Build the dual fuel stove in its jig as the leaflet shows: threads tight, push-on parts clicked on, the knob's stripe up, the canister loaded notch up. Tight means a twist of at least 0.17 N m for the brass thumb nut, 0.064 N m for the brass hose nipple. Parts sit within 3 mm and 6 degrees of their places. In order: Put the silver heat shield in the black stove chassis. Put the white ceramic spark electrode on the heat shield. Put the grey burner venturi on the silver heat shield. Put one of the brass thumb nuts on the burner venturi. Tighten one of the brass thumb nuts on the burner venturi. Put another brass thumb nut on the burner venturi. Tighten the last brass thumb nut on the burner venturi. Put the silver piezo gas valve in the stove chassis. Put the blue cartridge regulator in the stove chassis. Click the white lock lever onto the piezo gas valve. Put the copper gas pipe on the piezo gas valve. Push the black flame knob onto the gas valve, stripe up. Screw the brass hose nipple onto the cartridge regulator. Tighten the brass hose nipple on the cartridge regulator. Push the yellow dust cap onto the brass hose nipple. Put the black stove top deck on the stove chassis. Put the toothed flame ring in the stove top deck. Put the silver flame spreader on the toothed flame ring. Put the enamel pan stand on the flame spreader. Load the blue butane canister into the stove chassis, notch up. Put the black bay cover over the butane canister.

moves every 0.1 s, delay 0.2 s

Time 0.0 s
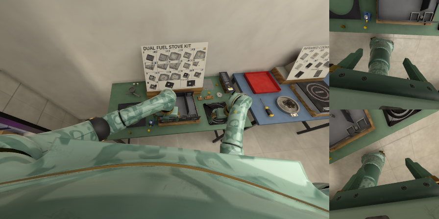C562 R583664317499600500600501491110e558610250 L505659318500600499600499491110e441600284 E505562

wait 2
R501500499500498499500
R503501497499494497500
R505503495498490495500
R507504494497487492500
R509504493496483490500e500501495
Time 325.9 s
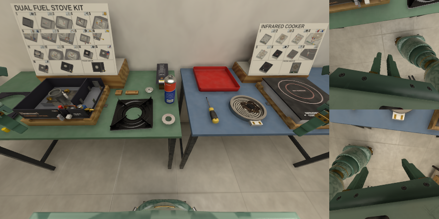C550 R608575296500600499594500534092e641535233 L395575294500600499594500466016e363540232 E500550

hold
hold
B501503500
B502510500
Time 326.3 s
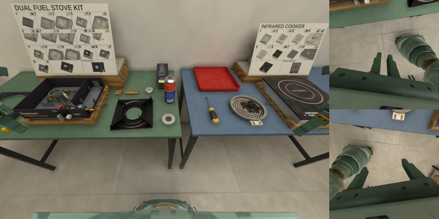C550 R608575296500600499594500534092e641535233 L395576294500600498594499466016e363539233 E500550

B504517500
B506523500
B508530501
B510537501
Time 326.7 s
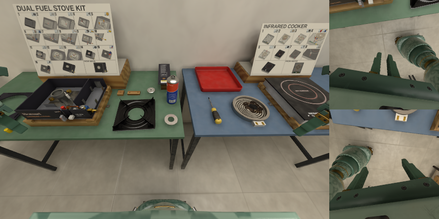C550 R608575296500600499594500534092e642535233 L395575294500600498594499466016e364539232 E500550

B512543500
B513549500
B514554501
B515558501
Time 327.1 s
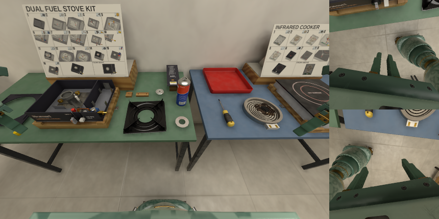C550 R608575296500600499594500534092e643535232 L395575294500600498594499466016e365539232 E500550

B516561501
B517566501
B518568501
B519570501
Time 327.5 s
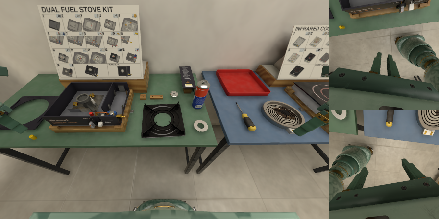C550 R608575296500600499594500534092e644535232 L395575294500600498594499466016e366539232 E500550

B519572501
B519572500
B519572500
B518570501
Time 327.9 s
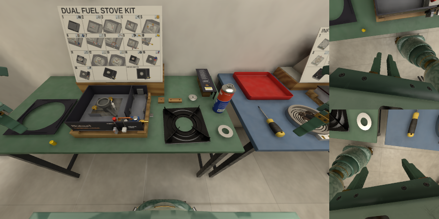C550 R608575296500600499594500534092e644535232 L395576294500600498594499466016e367539232 E500550

B518569501
B517567501
B517564501
B516560501
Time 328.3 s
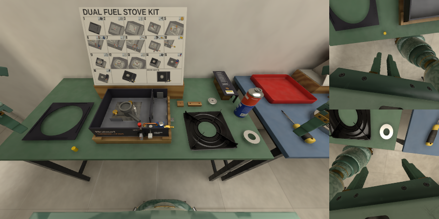C550 R608575296500600499594500534092e644535232 L395576294500600498594499466016e367539232 E500550

B515556501
B513551501
B512546500
B511540500
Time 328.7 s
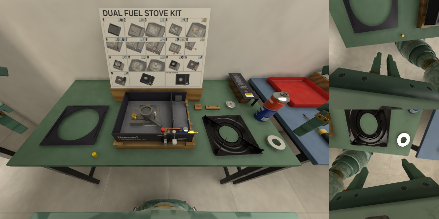C550 R609575296500600499594500534092e644535232 L395576294500600498594499466016e366539232 E500550

B509533501
B507528501
B505521500
B503513500
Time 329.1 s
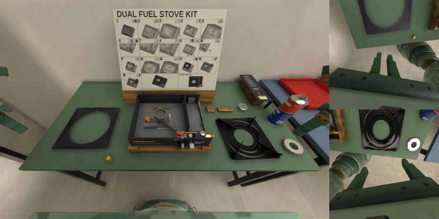C550 R609575296500600499594500534092e642535232 L395576294500600498594499466016e365539232 E500550

B502506500
hold
hold
hold
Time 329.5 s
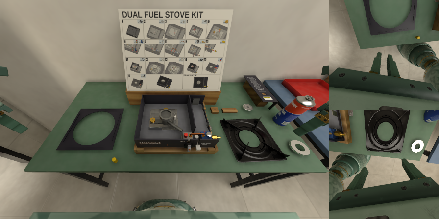C550 R609575296500600499594500534092e641535233 L395576294500600498594499466016e363539233 E500550

hold
R491500502501499501460
R480500504501497501460
R463500508502495502465
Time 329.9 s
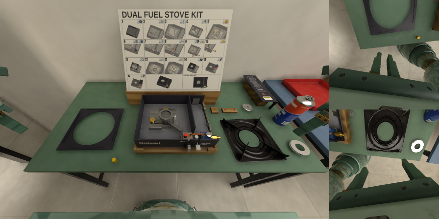C550 R608575296500600499594500534089e641535233 L395576294500600498594499466016e363539233 E500550

R449499511503494504500
R441499513504492505500
R437500513504492505500
R434500513505491505500
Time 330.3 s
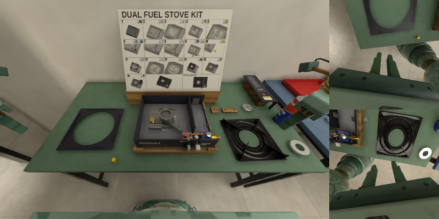C550 R592575300496600502591503541039e640536242 L395576294500600498594499466016e363539233 E500550

R434499512505491505500
R434499511504491505500
R434499509504492505500
R433499508505492506500
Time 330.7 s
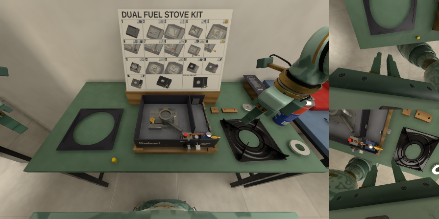C550 R564575305490599508585505553039e633539264 L395576294500600498594499466016e363539233 E500550

R434499506505491506500
R434499504505491506500
R433499503504491506500
R433498501504491505500
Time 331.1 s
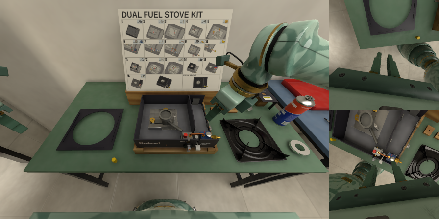C550 R537575307482598512577507563039e618540285 L395576294500600498594499466016e363539233 E500550

R434498500505492505500
R433499498505492506500e445509526
R433499496505491506500e442512521
R434499494505491506500e443510515
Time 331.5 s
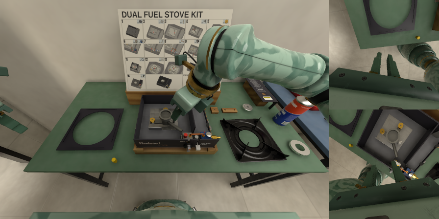C550 R509575308474595515568508573039e597540300 L395576294500600498594499466016e363539233 E500550

R434499492505491506500e442509510
R435502489505491505500e443512505
R438506488505491506500e446517500
R445517486505491506500e455526495
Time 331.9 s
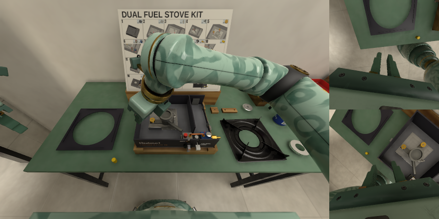C550 R481575305465592516558508581039e572544307 L395575294500600498594499466016e363539233 E500550

R455530485505491506500
R468543484505491506500
R479553484505491506500
R488559484505491506500
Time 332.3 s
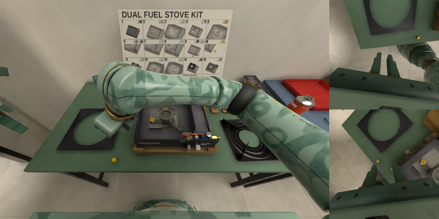C550 R458587298455588517544506589039e551559305 L395576294500600498594499466016e363539233 E500550

R492561484505491505500
R494560484505492504500
R495554485504493504500
R497543488503494504500
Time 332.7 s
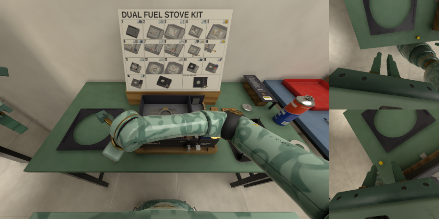C550 R454608292448584516534503594039e552574298 L395576294500600498594499466016e363539233 E500550

R499529492502496502500
R500515496501498501500
R500505498
hold
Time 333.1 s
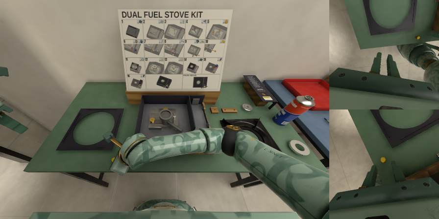C550 R452624287444581515527501596039e555586291 L395576294500600498594499466016e363539233 E500550

hold
R498503501
R495507502
R491511502
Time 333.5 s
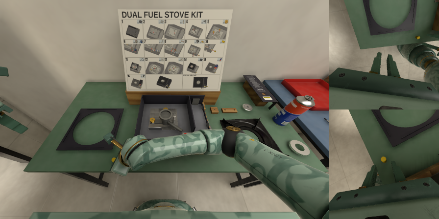C550 R452624287443581515527501596039e555587291 L395576294500600498594499466016e363539233 E500550

R489514502
R489516502
R490514502
R493510502
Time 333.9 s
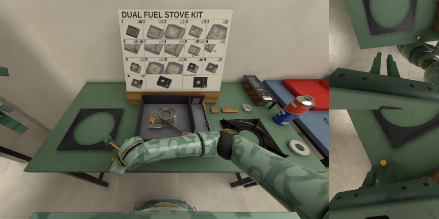C550 R448630288443581515527501596039e551588288 L395576294500600498594499466016e363539233 E500550

R496505501
R499502500
hold
hold
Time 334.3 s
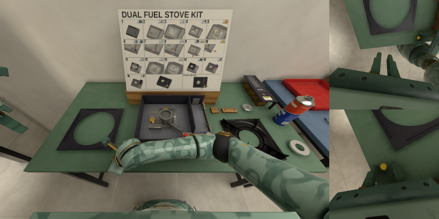C550 R446633289443581515527501596039e549589287 L395576294500600498594499466016e363539233 E500550

hold
R500499500500500500461
hold
hold
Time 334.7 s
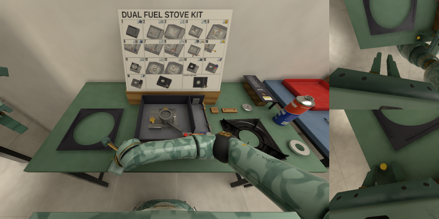C550 R446633289443581515527501596039e550589287 L395576294500600498594499466016e363539233 E500550

hold
hold
hold
R500496499
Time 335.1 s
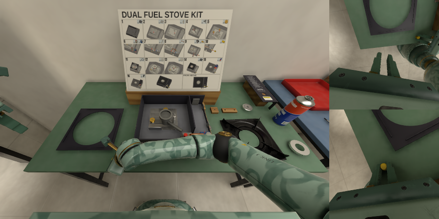C550 R446633289443581515527501596015e549589287 L395576294500600498594499466016e363539233 E500550

R500492499
R500488500
R500484500
R500483500
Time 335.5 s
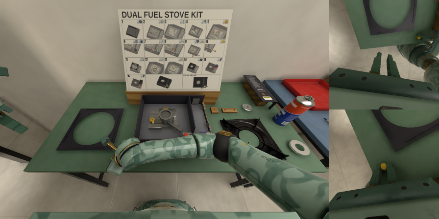C550 R446631289443581515527501596015e549589288 L395576294500600498594499466016e363539233 E500550

R500485500
R500491500
hold
hold
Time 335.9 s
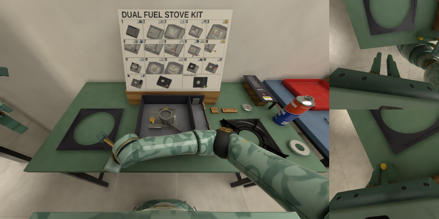C550 R446625289443581515527501596015e549587290 L395576294500600498594499466016e363539233 E500550

hold
R502490499497503500500
R504479499494506502500
R507464500489511503500
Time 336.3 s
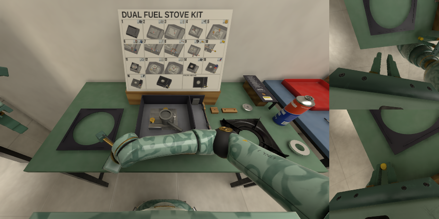C550 R446623289443581515528502596015e549586290 L395576294500600498594499466016e363539233 E500550

R511453500484516505500
R520451501480520505500
R531458502479522506500
R545470504478522506500
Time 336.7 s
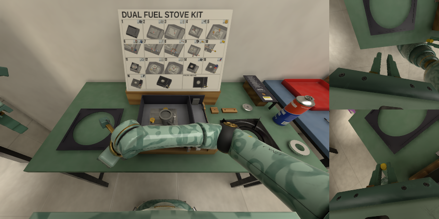C550 R450608289441580511544520588015e551583292 L395576294500600498594499466016e363539233 E500550

R554482506478522506500
R560492506479521506500
R563498506479520506500
R564500506479520506500e569504473
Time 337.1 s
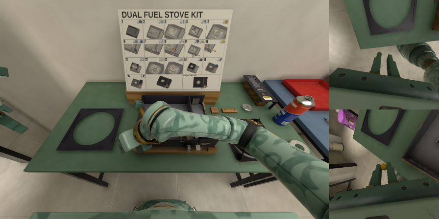C550 R469597291437578505565548559015e567582294 L395576294500600498594499466016e363539233 E500550

R564500507479520505500e568500467
R564500507479520505500
R563499507480520505500
R564499507480521506500
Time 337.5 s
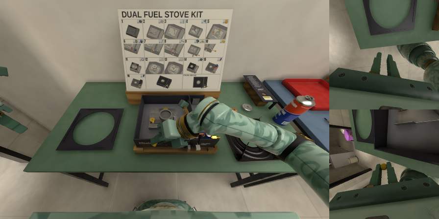C550 R496596294432573502572566521015e596583284 L395575294500600498594499466016e363539233 E500550

R564499507480521506500
R563500507480520506500
R564500508479520505500
R565499508479520506500
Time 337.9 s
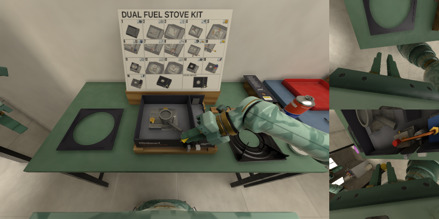C550 R522596298427568503566572480015e622574265 L395576294500600498594499466016e363539233 E500550

R565499508480521506500
R563501508480521506500
R560505509479521505500
R555515509478522506500
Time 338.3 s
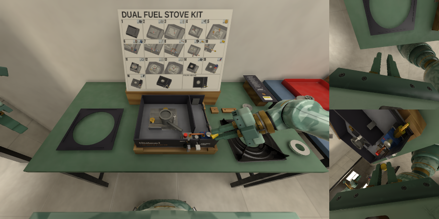C550 R549596301423563506549565442015e637554245 L395576294500600498594499466016e363539233 E500550

R544527508478522506500
R527536507478523506500
R510539506479521505500
R498531505484516504500
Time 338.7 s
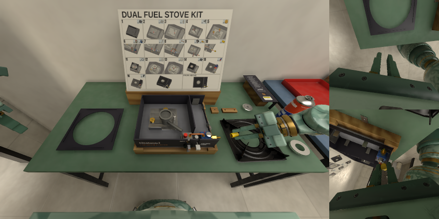C550 R570604305420559511521544413015e640542237 L395576294500600498594499466016e363539233 E500550

R493520503490511502500
R494509501495506501500
hold
hold
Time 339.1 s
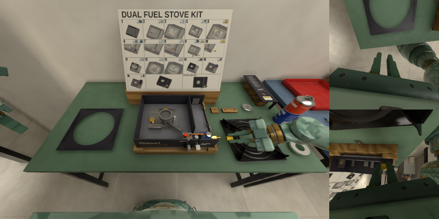C550 R569615306420557516499525403015e639549239 L395576294500600498594499466016e363539233 E500550

hold
hold
hold
hold
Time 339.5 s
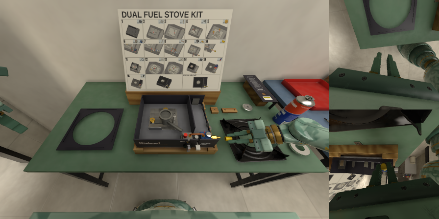C550 R569616306420557516498525403015e639550239 L395576294500600498594499466016e363539233 E500550

R500499500
hold
hold
hold
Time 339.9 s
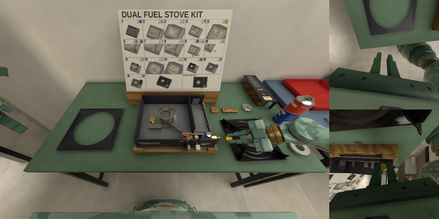C550 R569615307420557516498525403015e639550239 L395576294500600498594499466016e363539233 E500550

R496503503
R492505506
R492504505
R494501502
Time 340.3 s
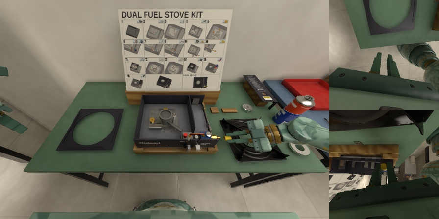C550 R568616307419557516498525403015e639551239 L395576294500600498594499466016e363539233 E500550

R491499500
R487499500
R485500500
R487500500
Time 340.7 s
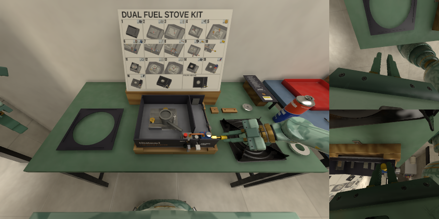C550 R564617308420557516498525403015e638554241 L395575294500600498594499466016e363539233 E500550

R490499499
R492499499
R494500500
R493500499
